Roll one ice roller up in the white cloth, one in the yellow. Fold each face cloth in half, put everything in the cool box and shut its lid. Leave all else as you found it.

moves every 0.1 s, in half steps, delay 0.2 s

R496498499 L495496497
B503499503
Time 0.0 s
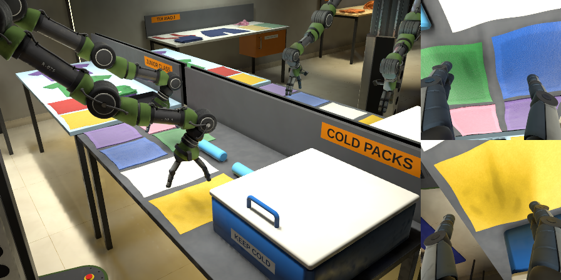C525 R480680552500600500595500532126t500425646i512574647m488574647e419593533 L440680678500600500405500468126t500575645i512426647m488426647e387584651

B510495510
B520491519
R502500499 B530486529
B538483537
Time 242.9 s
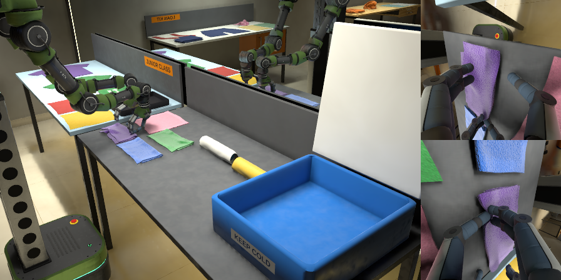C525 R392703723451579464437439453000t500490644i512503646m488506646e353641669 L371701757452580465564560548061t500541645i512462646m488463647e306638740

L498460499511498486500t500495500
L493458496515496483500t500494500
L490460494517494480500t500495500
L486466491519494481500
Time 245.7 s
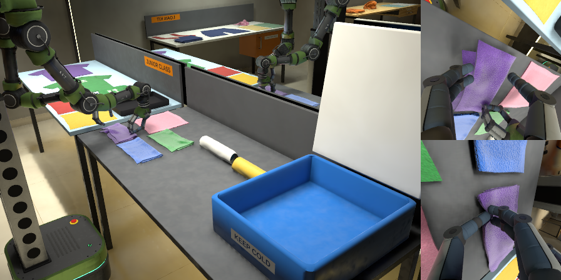C525 R392703723451579464437439453000t500490644i512503646m488506646e353641669 L352692744527594521552468579059t500539646i512462646m488463647e242651725

L499506497
L499514497
L499524497
L498530499498502499500
L498534499
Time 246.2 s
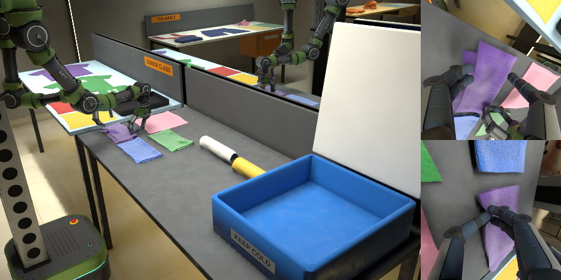C525 R392703723451579464437439453000t500490644i512503646m488506646e353641669 L352694744527594521552468579059t500539646i512462646m488463647e242651725

L498536499
L498532499
L498528499
hold
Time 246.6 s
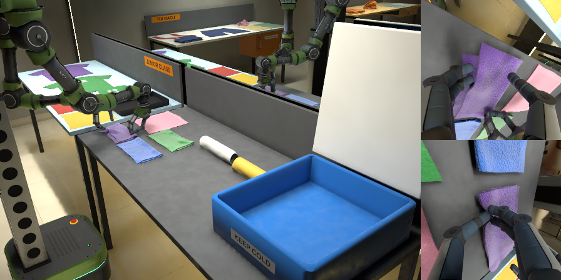C525 R392703723451579464437439453000t500490644i512503646m488506646e353641669 L352699744527594520552468579059t500539646i512462646m488463647e242651725

hold
hold
hold
L498500499
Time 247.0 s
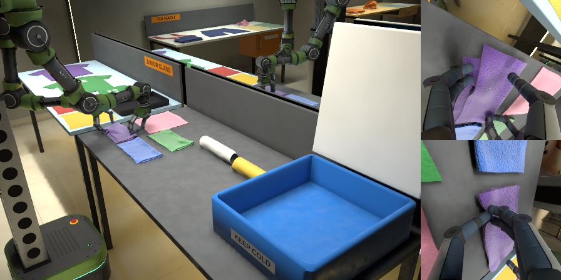C525 R392703723451579464437439453000t500490644i512503646m488506646e353641669 L352702744527594520552468579059t500539646i512462646m488463647e242651725

L498502499
hold
L498504499
hold
L499504497
L501504498
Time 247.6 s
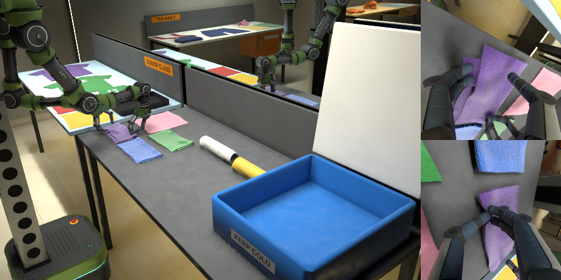C525 R392703723451579464437439453000t500490644i512503646m488506646e353641669 L352703744527594520552468579059t500539646i512462646m488463647e242651725

hold
hold
L498502499i500499501
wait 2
L497502501501502498500i500498501
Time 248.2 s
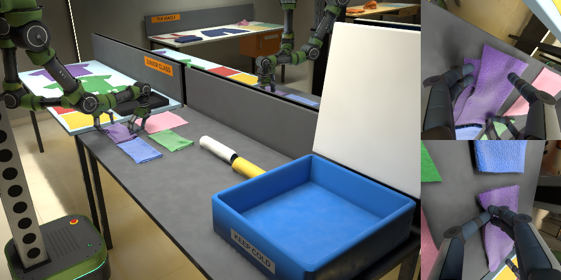C525 R392703723451579464437439453000t500490644i512503646m488506646e353641669 L352703744527594520552468579059t500539646i512463646m488463647e242651724

L496502502503504499500
L495502504504508500500
L494502506505512503500i500497501
L493502507505514503500
L493502507505516503500
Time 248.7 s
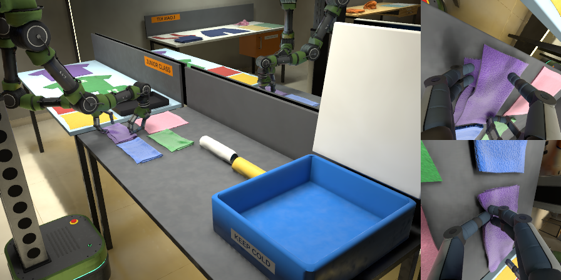C525 R392703723451579464437439453000t500490644i512503646m488506646e353641669 L352703744528594520555468577059t500539646i512464647m488463647e241651724

L492502509506516501500
L492502509506518501500i500496500
L490502508506518501500
L490500508507518504500
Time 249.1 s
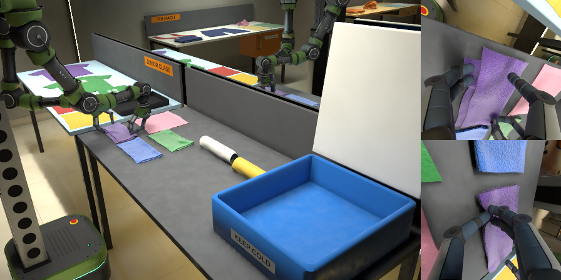C525 R392703723451579464437439453000t500490644i512503646m488506646e353641669 L352703745528594520561467572059t500539646i512463647m488463647e240650724

L492500509507516504500
L493502507505516503500
L493502507506514501500
L493502507504514500500
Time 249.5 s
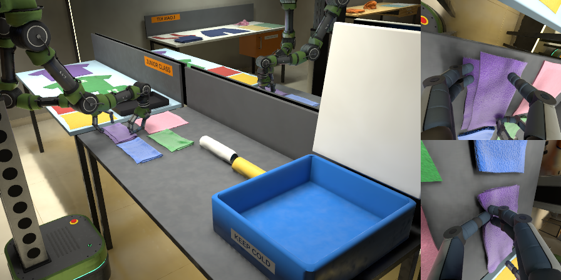C525 R392703723451579464437439453000t500490644i512503646m488506646e353641669 L350703746527594520569466565059t500539646i512462646m488463647e237650723

L492502505504510500500m500499500
hold
L497502501
Li500498501
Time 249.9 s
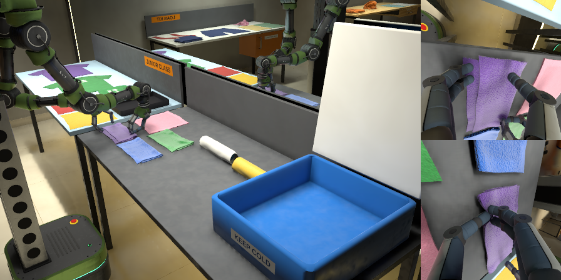C525 R392703723451579464437439453000t500490644i512503646m488506646e353641669 L350703747528594520573465559059t500539646i512462646m488463646e235649722

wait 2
Rt500519490i500486493m500486493
Rt500504497i500501498m500500498
R500498500t500487501i500518501m500516501 Lm500498501
Rt500481501i500524501m500521501
R500496500t500478502i500525501m500522501
R500496500500502500500t500488501i500514501m500512501
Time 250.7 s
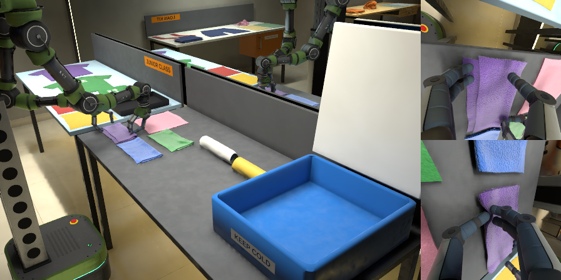C525 R392703723451579464437439453008t500486644i512511646m488512646e353641669 L350703747528594520573465558059t500539646i512462647m488463647e235649722

R502492501t500496500i500505500m500505500 Lm500498500
R502490501 Li500499500
R503486502502500497500i500499500
R505482503503500495500
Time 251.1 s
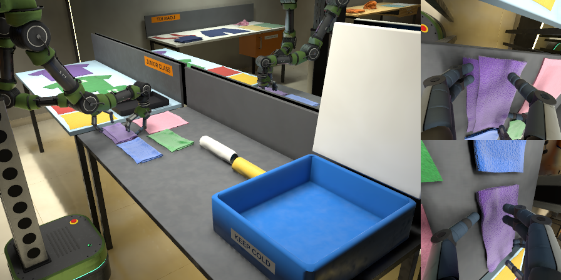C525 R393702723450579464436439453041t500471645i512529647m488528647e354641669 L350703747528594520573465558059t500539646i512462647m488463647e235649722

R507478504504500493500
R506474506504500493500
R501474506507500488500
R495472504511500486500
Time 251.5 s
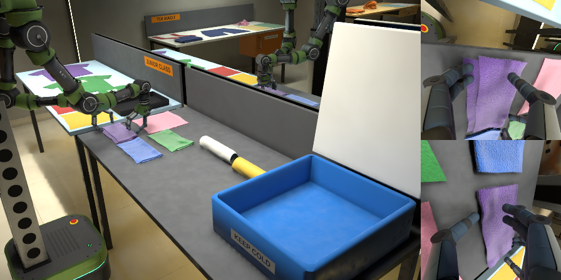C525 R394700724452581465435441452040t500471645i512528647m488528647e353641669 L350703747528594520573465558059t500539646i512462647m488463647e235649722

R487474501513500482500
R481474500514500481500
R476482501516500479500
R473488502516500479500
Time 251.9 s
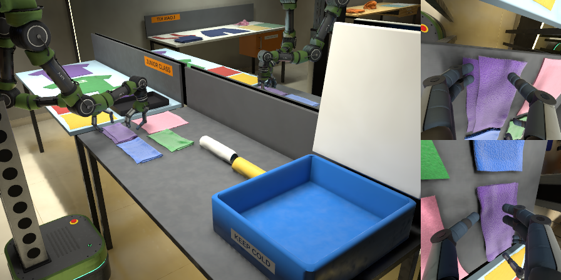C525 R393696725459586470430449449040t500471645i512528647m488528647e350643666 L350703747528594520573465558059t500539646i512462646m488463647e235649722

R467496503517500477500 Lm500497500
R460500503517500477500
R454502502518500476500 Li500499501
R451504502518500476500
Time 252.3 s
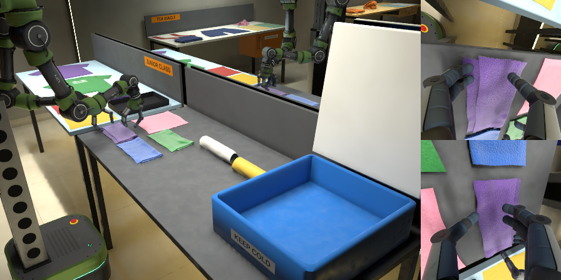C525 R389694725470593478425463445040t500471645i512528647m488528647e344647660 L350703747528594520573465558059t500539646i512462646m488462647e235649722

R451504502518500476500
R454506502517500477500
R460508501514500481500
R465512499512500484500 Lm500498500
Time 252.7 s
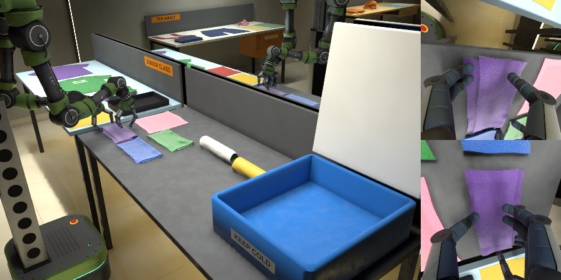C525 R382695726483598487421479443040t500471645i512528647m488528647e335650651 L350703747528594520573465558059t500539646i512462647m488462646e235649722

R472516499511500486500
R475520498510500488500
R478524498510500488500
R479526496509498489500 Li500498500
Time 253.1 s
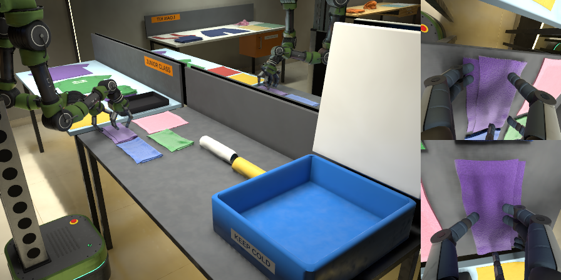C525 R377697727492600494419490442040t500471645i512528647m488528647e330652644 L350703747528594520573465558059t500539646i512463647m488462646e235649722

R483530497506498490500
R486532496505500492500
R492524497
hold
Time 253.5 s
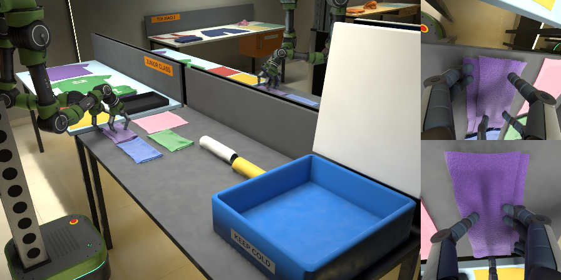C525 R374701726498600498420498441040t500471645i512528647m488528647e327652638 L350703747528594520573465558059t500539646i512462647m488462646e235649722

hold
Lm500499501
hold
hold
R498500499
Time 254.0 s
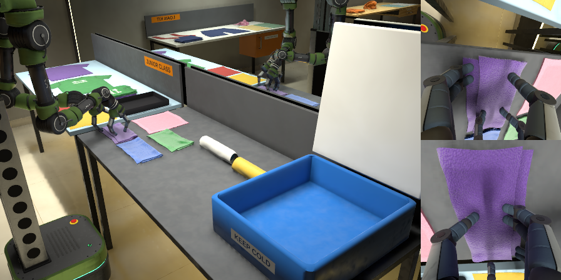C525 R374704726500600500419500441040t500471645i512528647m488528647e326652637 L350703747528594520573465558059t500539646i512462647m488462647e235649722

hold
R498502499
hold
R498502499
Lm500499500
hold
Li500498500
hold
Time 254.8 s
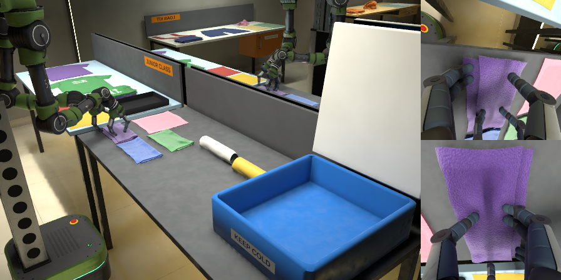C525 R373704726500600500419500441040t500471645i512528647m488528647e326652637 L350703747528594520573465558059t500539646i512462646m488462647e235649722

hold
R500502500
R500504500502498501500
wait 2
R498500496501500498500
R496500495t500501500
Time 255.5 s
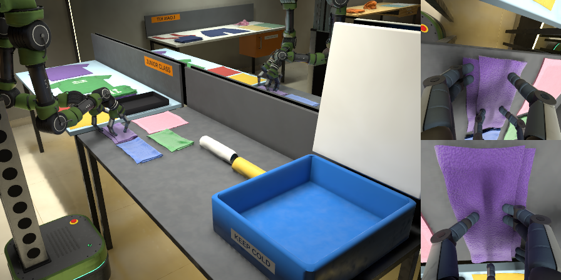C525 R374705726499600500420500440040t500471645i512528647m488528647e326652637 L350703747528594520573465558059t500539646i512462646m488462647e235649722

R494500494
R492502495
R490500494
R490500494
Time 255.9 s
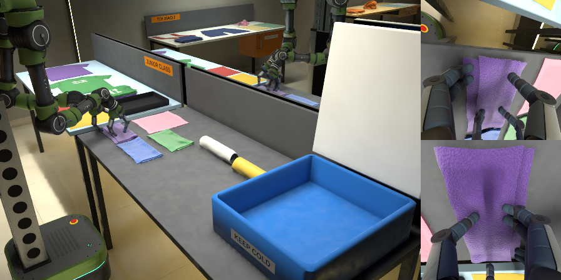C525 R373705726500600500420500441040t500471645i512528647m488528647e326652636 L350703747528594520573465558059t500539646i512462646m488462647e235649722

R491500492
R491502492
hold
Rt500500501i500501500
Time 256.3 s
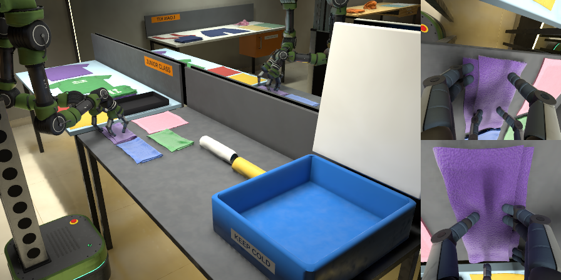C525 R372705725500600500420500441039t500471645i512527647m488528647e325652635 L350703747528594520573465558059t500539646i512462646m488462647e235649722

hold
R498500499 Li500497501
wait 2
R498486499t500500499 L499486502499500502500t500495500i500504500m500505500
R500472500 L501472503i500505500
R503460502 L505458503498500503500t500495500i500505500m500505500
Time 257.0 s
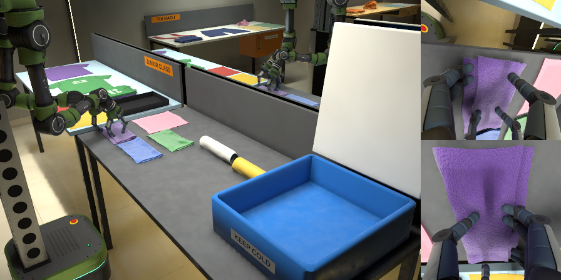C525 R371705725500600500420500441040t500471646i512527646m488528646e325652634 L350703747528594520573465558059t500539646i512462647m488462647e235649722

R508454505 L510452504497500505500t500495500i500505500m500505500
R516452508499500502500 L520450510496502507500t500495500i500505500m500505500
R528452513 L532450517495502508500t500499500i500501500m500501500
R542454519 L548452525494502510500t500494499i500505499m500505499
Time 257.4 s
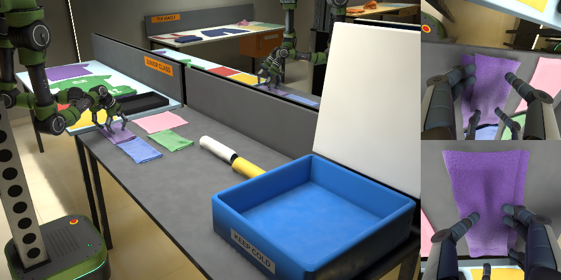C525 R372700725500600500420500440040t500471645i512528647m488528647e325652635 L350698748526595519574467559049t500533646i512467647m488467647e236650722

R553456524 L561456531493502512500t500498500i500503500m500503500
R562464529 L569464536493502512500t500494499i500504499m500504499
R566470530 L571474537493502512500t500501500i500501500m500501500
R567476533 L570482539494502510500t500501500
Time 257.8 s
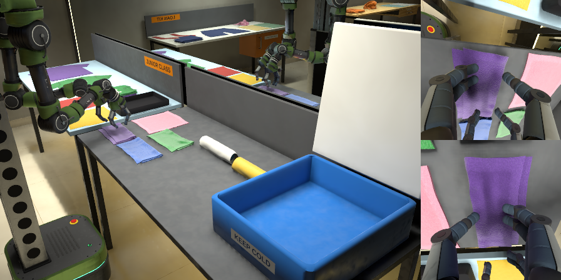C525 R377693728499600500420499441040t500471645i512528647m488528647e328652640 L357691751522596516576473559040t500528645i512471646m488472646e246651722

R568482531 L570488539494502510500
R567486533 L572490540494502510500
R569488534 L574492540494500510500
R570490535 L576492541494500510500
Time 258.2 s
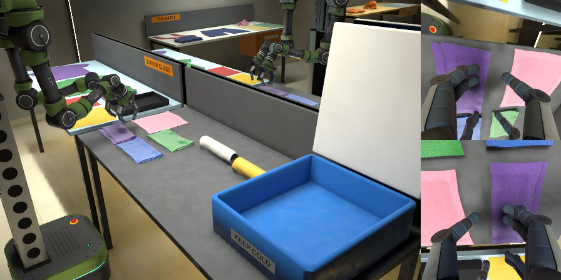C525 R388689733499600500420499441040t500471645i512528647m488528647e333651649 L368687758515598512578481559039t500528645i512473646m488473646e262652724

R573490534 L577492543495500508500
R573492534 L577492543493502507500
R573490534 L575494542493502507500
R572492536 L575494542494502506500
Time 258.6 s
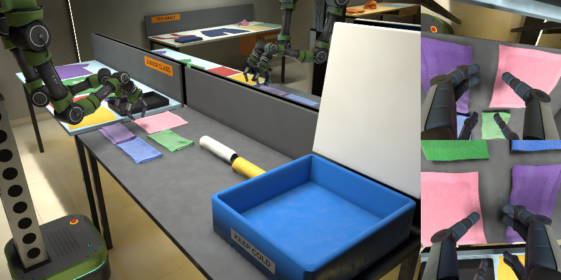C525 R399687738499600500420499440040t500471645i512528647m488528647e340648657 L380686764510599508579488560039t500529645i512472646m488473646e279650728

R570492535501500498500 L575494542496500507500
R570494535 L573494541496500507500
R569494534 L572496540
R565494532 L568496538497500505500
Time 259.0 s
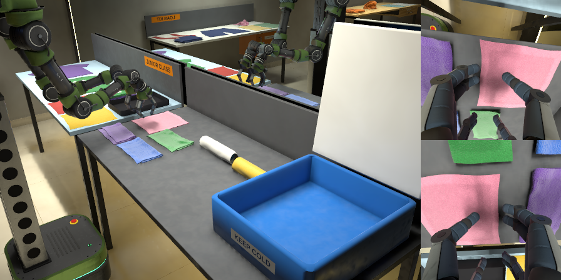C525 R411686744499600500420499441040t500471645i512528647m488528647e347645665 L392686771505600504580493559039t500529645i512472646m488473646e293645734

R561496531 L565496536498500503500
R557496529 L560496536498500503500
R554496527 L555496532498500503500
R548496525 L552496530
